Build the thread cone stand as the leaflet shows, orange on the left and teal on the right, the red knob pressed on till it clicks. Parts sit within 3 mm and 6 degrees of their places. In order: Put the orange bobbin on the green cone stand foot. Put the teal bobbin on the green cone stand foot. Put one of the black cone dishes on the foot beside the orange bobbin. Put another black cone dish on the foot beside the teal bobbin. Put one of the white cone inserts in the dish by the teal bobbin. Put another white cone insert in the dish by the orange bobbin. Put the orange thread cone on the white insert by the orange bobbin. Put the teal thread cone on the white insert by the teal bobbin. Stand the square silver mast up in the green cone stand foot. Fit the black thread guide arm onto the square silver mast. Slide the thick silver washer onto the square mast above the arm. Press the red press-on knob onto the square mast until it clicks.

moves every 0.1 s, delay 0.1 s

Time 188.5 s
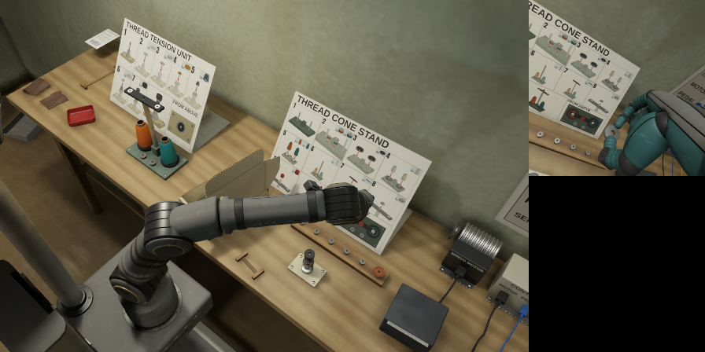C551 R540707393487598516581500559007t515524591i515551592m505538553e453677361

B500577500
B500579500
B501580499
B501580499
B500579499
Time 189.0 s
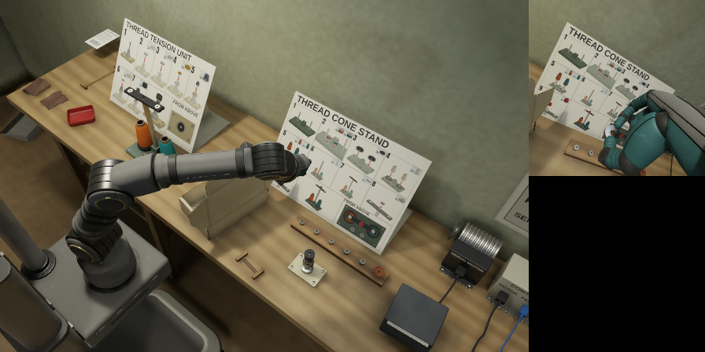C551 R508707418487598516581500559007t515524591i515551592m505538553e422677386

B500579499
B500578499
B500578499
B500576499
B501575499
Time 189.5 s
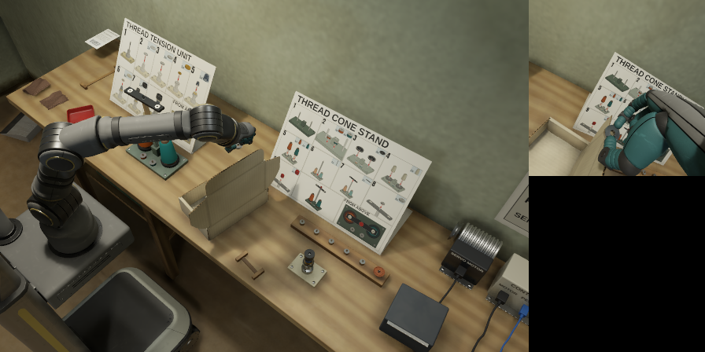C551 R477707443487598517581500559007t515524591i515551592m505538553e390677412

B501573500
Ri500497499m500500501 B500571500
B500568499
B500565499
B500562499
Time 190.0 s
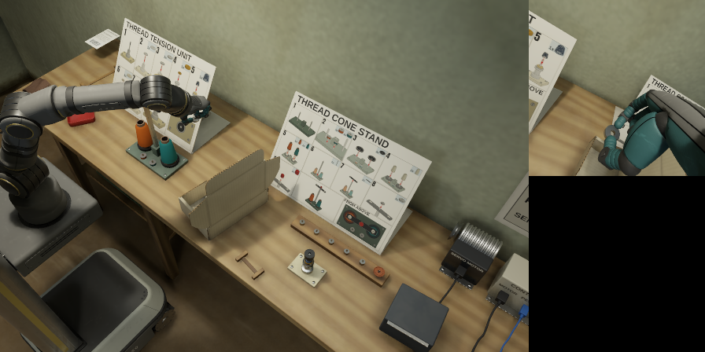C551 R449707466488598517581500559007t515524591i515551592m505538554e361677435

B500559500
B500555500
B500551500
B500547499
B500543499
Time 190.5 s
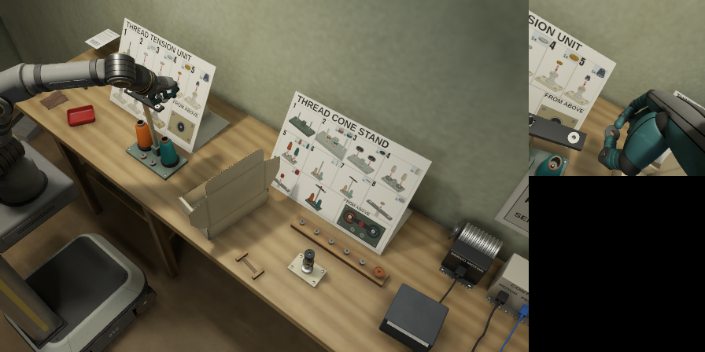C551 R427707484488598516581500558007t515525591i515551592m505538554e338677454

B500539499
B500534500
B500529500
B500525500
B500520500
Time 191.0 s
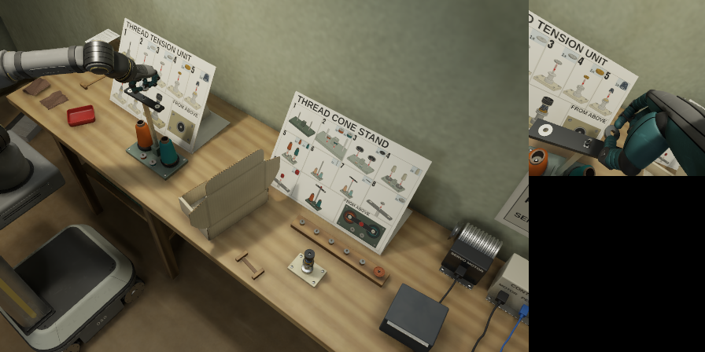C551 R413707495488598517581500558007t515525591i515551592m505538554e323677466

B500515500
B500509500
B500504500
hold
hold
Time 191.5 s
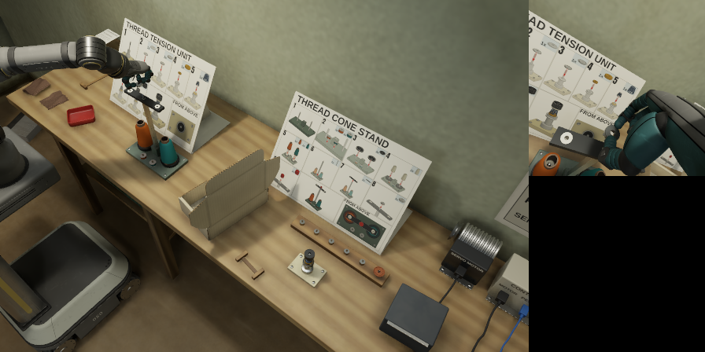C551 R408707499488598517581500558007t515525591i515551592m505538554e318677470

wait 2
R502501498
R503502496
R504505494
R503507494500499499500
R502508496
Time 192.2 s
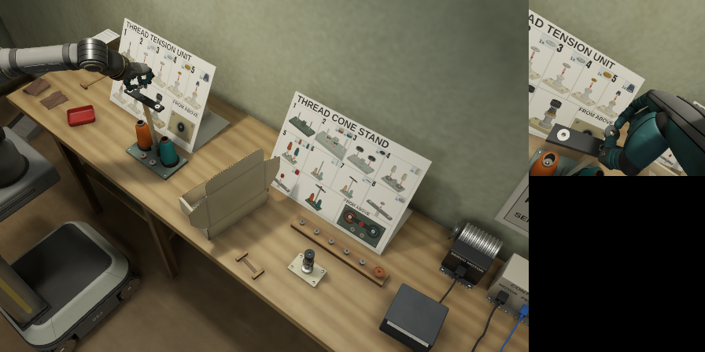C551 R409708497488598517581500558007t515525591i515551592m505538554e319677470

R502507498
hold
hold
R500500501
hold
hold
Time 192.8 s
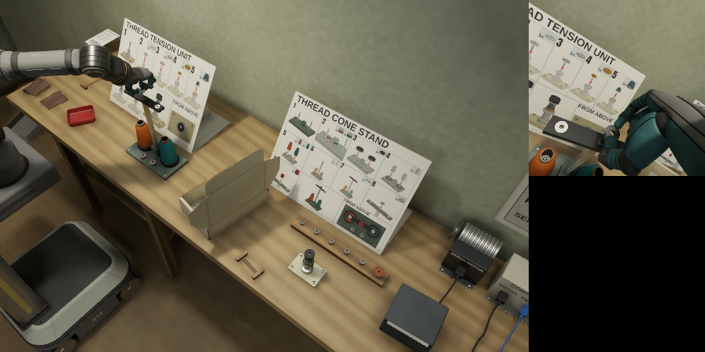C551 R410710496488598517581500559007t515525591i515551592m505538554e319677469

hold
R500500500500500501500
R500501500500500502500
R500503500499500504500
R501504501499500505500
R501505501499500506500
R501505501
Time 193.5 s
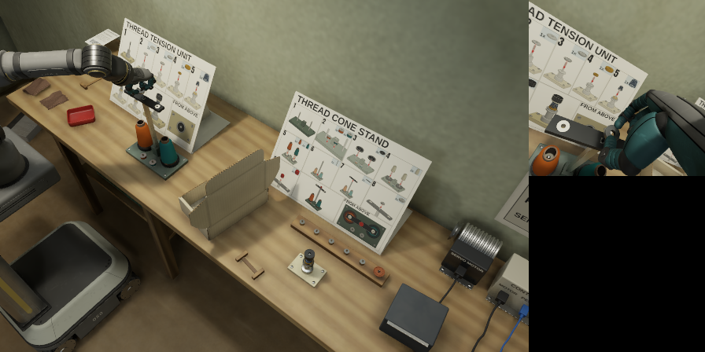C551 R410711496484598516581503559007t515525591i515551592m505538554e320678469

R500506500
R500506500
R500507500
R500507501
R500507501
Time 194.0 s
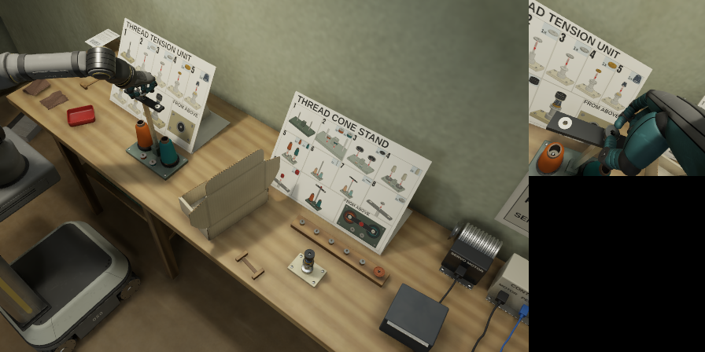C551 R410714496481597515580506559007t515525591i515551592m505538554e322679469

R500506500
R500507500
R500507500
R500505501
R500500500t499505498i501495498
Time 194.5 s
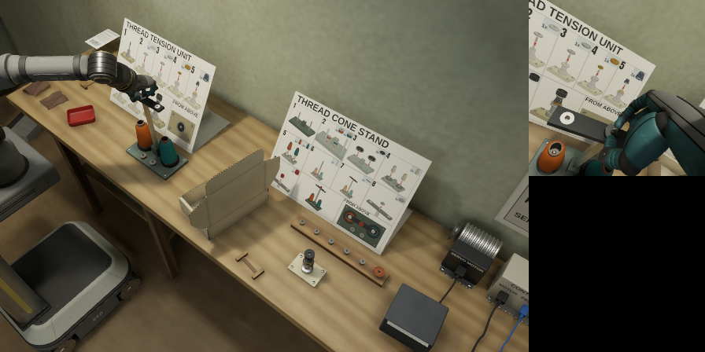C551 R409717496481597515580506559007t515525591i515551592m505538554e321678469

R501499501m500500499
Rt499505498
hold
hold
R500500500
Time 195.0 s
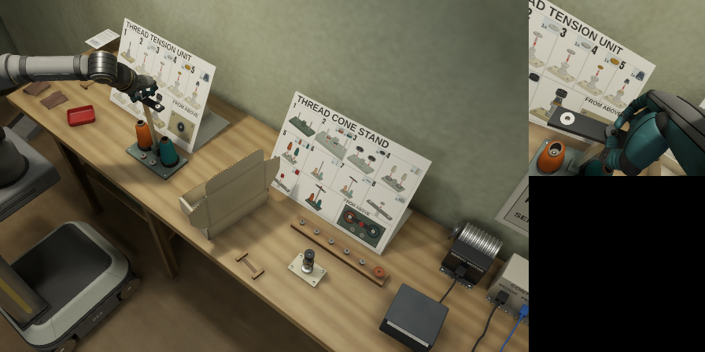C551 R410717496481597515580506559007t514525590i515551592m505538553e321678469

Rt501504498
R500499500t500502499i500498499
Rt500499500i500501500
hold
R500499501t500498500i500502500
